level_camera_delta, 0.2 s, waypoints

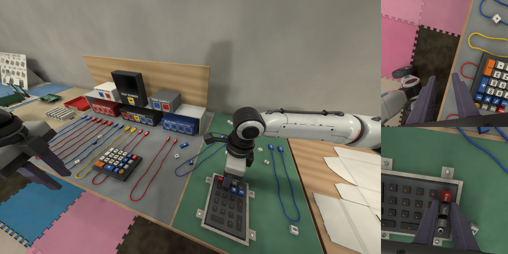R 131 438 236, 0 100 0, 33 0 94, 22. L -380 351 190, 0 100 0, -6 0 100, 29. Base. Head -8 39. Camera 477, 0 63 78, 100 0 0

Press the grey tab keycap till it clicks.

R503490499500499500500 L500500500500500500500 B500500500
